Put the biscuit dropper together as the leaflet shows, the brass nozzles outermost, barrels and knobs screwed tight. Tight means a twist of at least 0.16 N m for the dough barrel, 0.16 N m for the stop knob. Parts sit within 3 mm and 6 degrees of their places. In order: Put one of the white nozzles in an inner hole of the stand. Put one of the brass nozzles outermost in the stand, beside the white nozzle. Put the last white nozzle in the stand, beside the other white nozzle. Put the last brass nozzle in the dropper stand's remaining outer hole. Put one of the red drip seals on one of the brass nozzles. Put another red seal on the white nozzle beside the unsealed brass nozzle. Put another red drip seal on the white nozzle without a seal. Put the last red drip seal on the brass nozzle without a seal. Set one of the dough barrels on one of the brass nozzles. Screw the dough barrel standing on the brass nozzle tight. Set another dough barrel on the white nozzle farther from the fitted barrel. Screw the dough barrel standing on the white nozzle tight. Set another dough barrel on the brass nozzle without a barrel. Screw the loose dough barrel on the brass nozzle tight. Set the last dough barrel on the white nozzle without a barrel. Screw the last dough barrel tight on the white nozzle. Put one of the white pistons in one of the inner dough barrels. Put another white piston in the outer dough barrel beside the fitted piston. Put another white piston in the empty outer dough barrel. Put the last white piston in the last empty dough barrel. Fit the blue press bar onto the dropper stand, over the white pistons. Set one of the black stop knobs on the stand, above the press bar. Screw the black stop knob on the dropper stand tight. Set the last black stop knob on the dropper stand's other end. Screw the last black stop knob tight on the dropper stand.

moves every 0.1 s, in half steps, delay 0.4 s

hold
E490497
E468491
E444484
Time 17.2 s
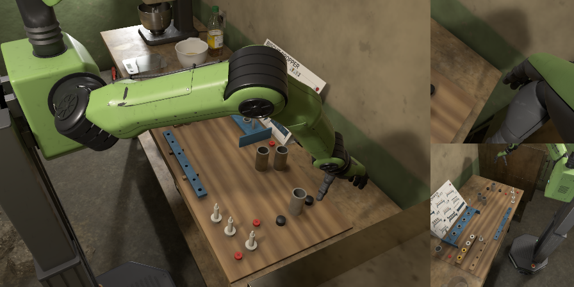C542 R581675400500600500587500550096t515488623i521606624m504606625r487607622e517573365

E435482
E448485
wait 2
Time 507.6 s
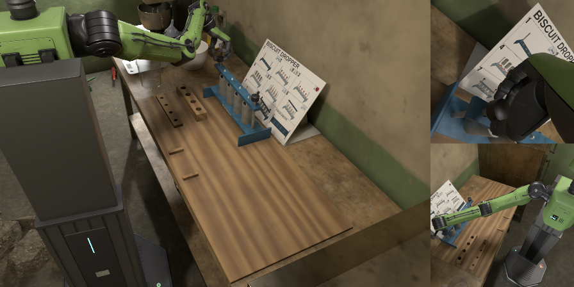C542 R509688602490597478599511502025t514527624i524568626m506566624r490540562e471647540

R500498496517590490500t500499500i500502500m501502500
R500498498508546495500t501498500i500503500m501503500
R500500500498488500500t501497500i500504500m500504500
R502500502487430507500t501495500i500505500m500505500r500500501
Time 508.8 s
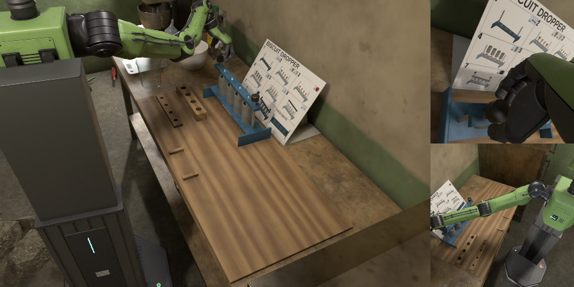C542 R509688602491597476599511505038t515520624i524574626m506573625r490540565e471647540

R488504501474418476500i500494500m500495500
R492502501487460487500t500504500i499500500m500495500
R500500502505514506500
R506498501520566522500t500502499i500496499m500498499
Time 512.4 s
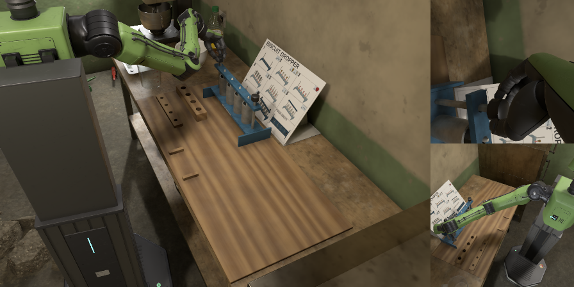C542 R509688602541582460557511582025t515528624i524569625m506567625r490540563e475656528

R506496495529590507500
R504496496528592503500t505529489m499489496r500501498
R501496494528594497500
R501498494528596493500t506527490i498486496m500489497r500501498
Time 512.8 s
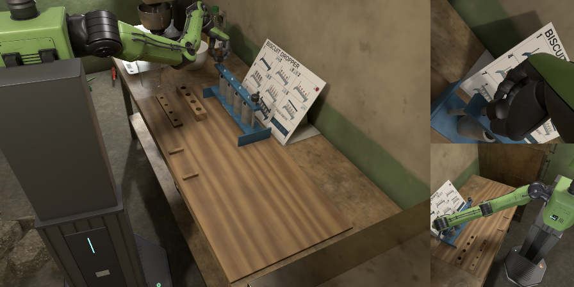C542 R509688602501594465593511534024t514528624i524568625m506566624r490540559e472650537

R501496494525596492500
R499496494521596492500t511526491i497487496r500501499
R498498496517590492500t513525491
R498498496510556495500t515524492m499489496
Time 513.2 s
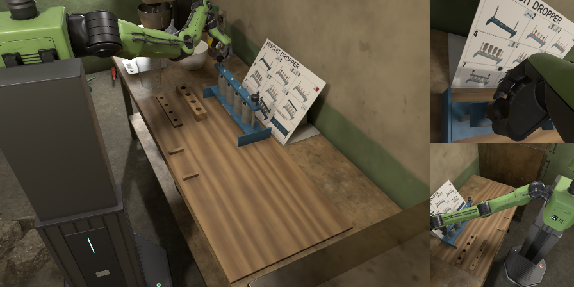C542 R509689602485599495592512462022t510529623i525567625m506566624r490542557e470644543

R498498498504522498500t517524492
hold
Rt518524492
Rt513518495i497491498m499492498
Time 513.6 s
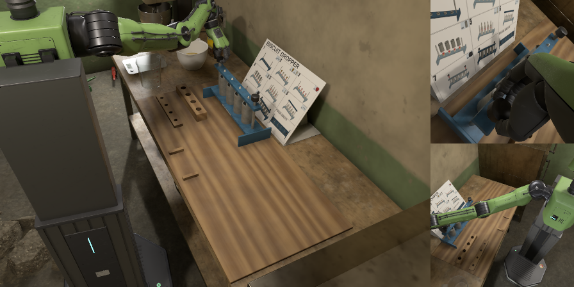C542 R509688602493599514558515420022t507529623i525566625m507567624r490543556e467639547

Rt504506499i499497499m500498499
Rt498499500i501500500m501502500
Rt498498500i500501500m501503500
Rt499497500i500503500m500504500
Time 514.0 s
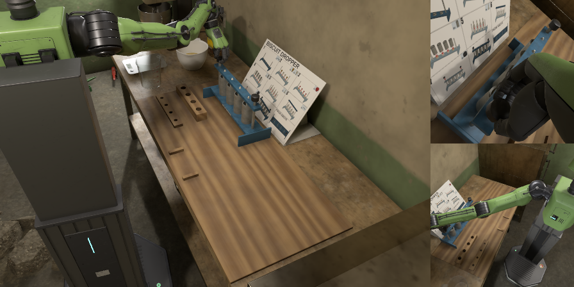C542 R508688602495599514555515418022t509529623i525567625m506565624r490543556e467638548

Rt500496500i500504500m500505500
Rt504492501i499506500m500507501r500498504
Rt506493501m500504501r500499505
Rt506496501r500500507
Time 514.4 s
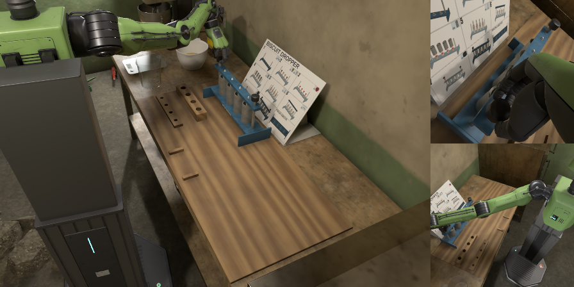C542 R509688602494599515555515418028t507526623i525569626m507569624r490543556e467638548

Rt504499500r500499506
R500500500498492500500i499500500r500499505
R502500502490452505500
R502498504483410510500t501500500
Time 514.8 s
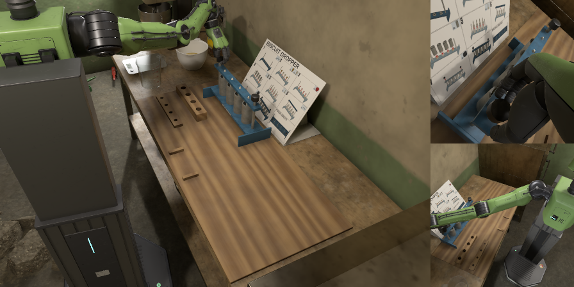C542 R509688602494599515555515418041t512519624i524575626m506575625r490541561e467638548

R503498506477392510500
R501500506473388509500
R497502506468388505500
R495502509466388499500
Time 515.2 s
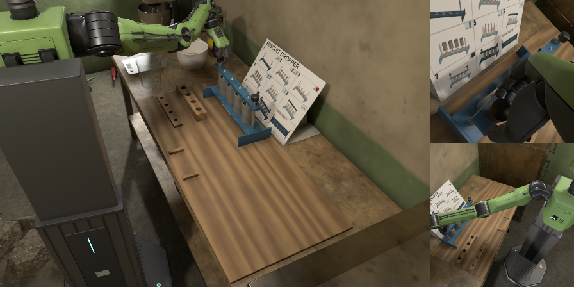C542 R509688602487599505579513440041t514519624i524575626m506575625r490540566e469642545

R493502509465388493500
R491502507463390485500t500504500i500495500m500496500
R488502503464392477500t500505500m500490500
R488504501467402473500t500505500i500494500m500495500
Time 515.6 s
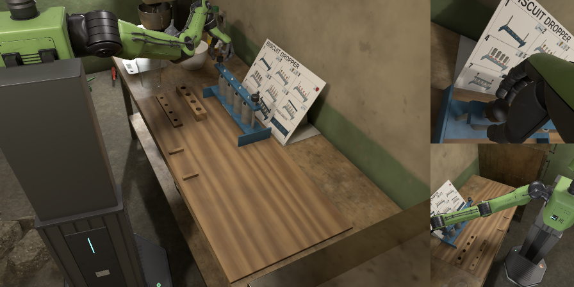C542 R509688602491597476599511505041t515519624i523575626m506575625r490540566e471646540

R490502501480440482500t500504500i500494500m500495500
Rt500504500i500499500m500501500
R496502502500498500500t500504500m500500499
R496502500500500500500t500505499i500494499m500497499
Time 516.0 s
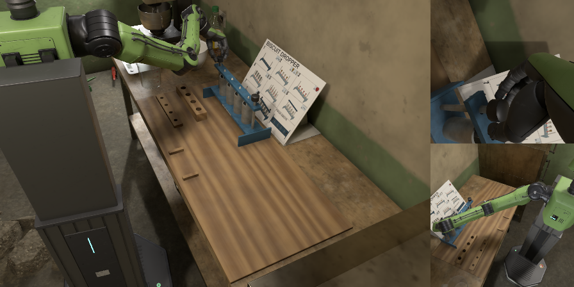C542 R509688602537583459560511579031t515523624i524571626m506568625r490540566e475655529

Rt502514496i499489497m500492497r500500498
R500500500502506502500t503522493i498485496m499487496r500500497
R502498500509532511500t504529489i498482495m499484494r500500497
R504496502518560520500t504530489i498483495r500500497
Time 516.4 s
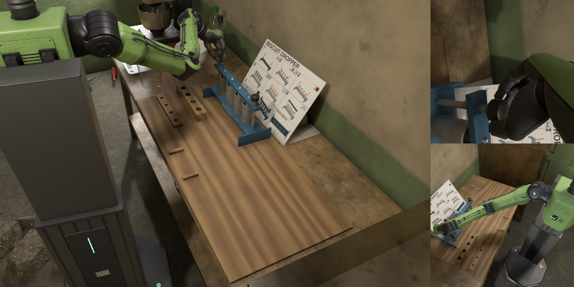C542 R508688602544581461553512584029t514525625i524570626m506568625r490540566e475656528

R506496499522574522500t505530488i497482494m500485494r500500497
R508496495524578518500t508531488i497484495r500500497
R507494493525580514500t512529489i497487496m499486495r500500497
R503494492527582510500t515528490i498488497m499488496r500501497
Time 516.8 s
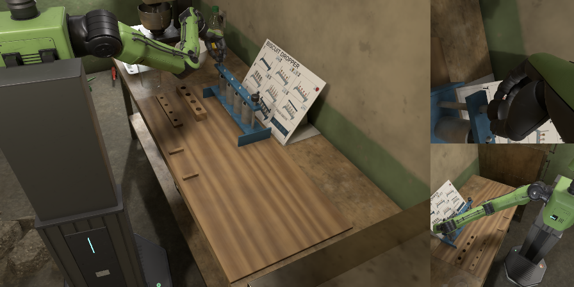C542 R508689603528587459569511571024t511527624i525566625m506566624r490541562e474654532

R501494490525582506500t518526491i498491497
R499494492524582502500t520524493m499490497r500501498
R499496492522584500500t522522493i497491497m499490497r500501498
R497496494520578498500t521520494m499491497
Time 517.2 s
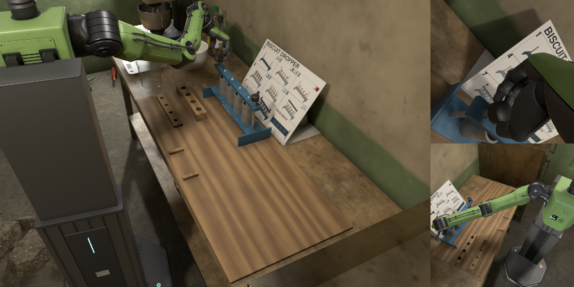C542 R509689603497595470596511525021t504528623i525564625m506565624r490541558e471648538

R496496498512550497500t521517495m500493497r499501499
R496498504t520515496i497489497m500494498
Ri497488497m500497499r500501500
R499498508
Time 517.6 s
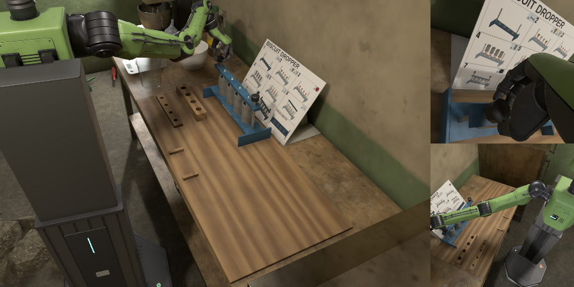C542 R509688601485598492595512470019t504531622i525566625m506563624r490542556e470644542

R501498508t511510497i497490497m500498499
Rt505503500i499497499m500499500
R499498508t500499500i501501500m500501500
Rt501498500i501502500m500502500
Rt502496500i500503500m500503500
Rt502496501i500504500m500504500
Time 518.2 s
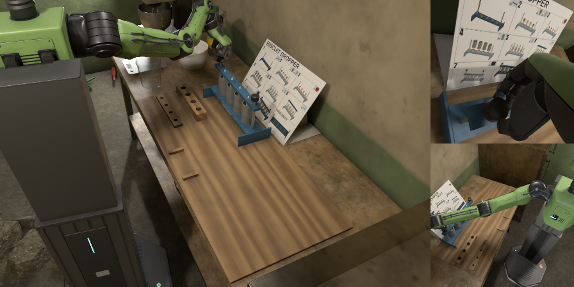C542 R509688601485599494592512463017t505532622i524566625m506561624r490543556e470644543

Rt506490502i499508500m501510501r500498504
Rt507491502m501511501r500499505
Rt507494501i499502500m501509501r500499505
Rm500502500r500499505
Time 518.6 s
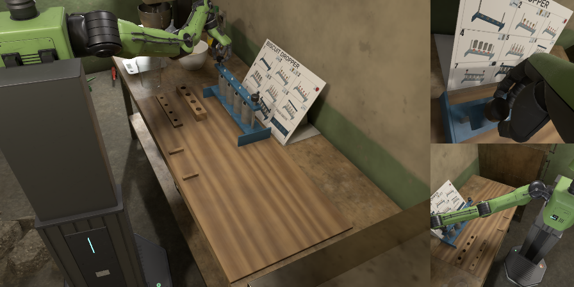C542 R509688602485599495592512462024t505529622i525570625m505565624r490543556e470644543

R500498500498494500500t503499500m500499500r500499505
R498498502490460501500i500499500r500499504
R499500506478422502500
R497502506472404501500
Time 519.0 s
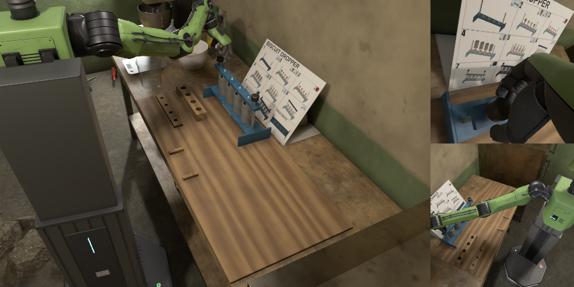C542 R509688602485599495592512462042t513520624i524576625m507577625r490542561e470644543

R497502506470402497500
R493502507467402491500
R490500505467402485500t500503500i500496500m500496500
R488502503468404479500t500507500i500492500m500493500
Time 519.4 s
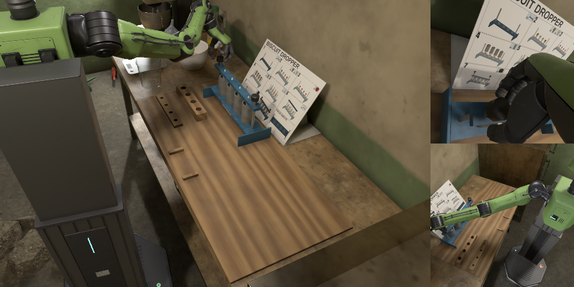C542 R509688602489597479599511499041t515519624i524575625m506575625r490541566e471647540

R488504501472414474500t501508499i499496499m500497499r500500499
R492504501482446484500t502518496i499492498m500493498r500500497
R496500500496486496500t502519494i499491497m500493497
R502498502509528511500t502523492i499486497m499489496r500500497
